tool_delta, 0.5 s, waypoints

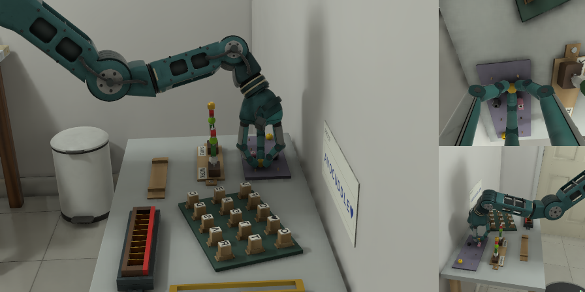R 75 573 1241, 0 100 0, -83 0 56, 13, tips 0 -14 153, 12 7 153, -13 8 153. Base. Camera 601, -1 40 92, 100 3 0

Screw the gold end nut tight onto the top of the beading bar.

R500500492500500500488t500506497i492496496m508495496 B500500500
